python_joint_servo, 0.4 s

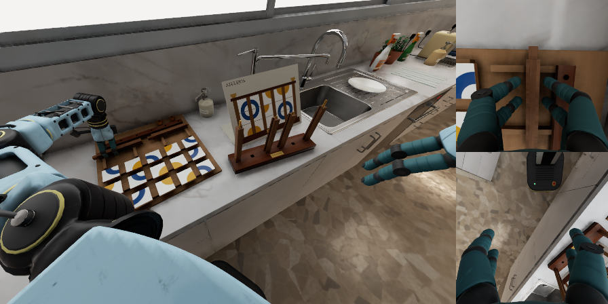R joints -37 136 68 110 -51 94 150, 380 -157 1243, 0 0 -100, 0 100 0, 112, tips 19 -66 131, 19 66 131, -19 66 131, -19 -66 131. L joints 104 101 -116 67 81 -84 -149, 234 723 960, -20 10 -98, 44 90 0, 33, tips 19 24 131, 19 -24 131, -19 -24 131, -19 24 131. Torso joints 771. Base. Head 32 49. Camera 119 43 1469, 56 34 -75, 52 -85 0
right.servo_j([-0.649, 2.366, 1.185, 1.925, -0.882, 1.645, 2.617])
right.gripper.move(0.112)
right.move_thumb(0.019, -0.066, 0.131)
right.move_index(0.019, 0.066, 0.131)
right.move_middle(-0.019, 0.066, 0.131)
right.move_ring(-0.019, -0.066, 0.131)
left.servo_j([1.818, 1.768, -2.025, 1.165, 1.416, -1.465, -2.592])
left.gripper.move(0.033)
left.move_thumb(0.019, 0.024, 0.131)
left.move_index(0.019, -0.024, 0.131)
left.move_middle(-0.019, -0.024, 0.131)
left.move_ring(-0.019, 0.024, 0.131)
torso.move(0.771)
base.move(0.000, 0.000, 0.000)
head.move(0.550, 0.849)

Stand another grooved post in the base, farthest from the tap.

left.servo_j([1.818, 1.768, -2.026, 1.164, 1.417, -1.465, -2.593])
left.gripper.move(0.001)
left.move_thumb(0.019, 0.011, 0.131)
left.move_index(0.019, -0.012, 0.131)
left.move_middle(-0.019, -0.011, 0.130)
left.move_ring(-0.019, 0.011, 0.130)
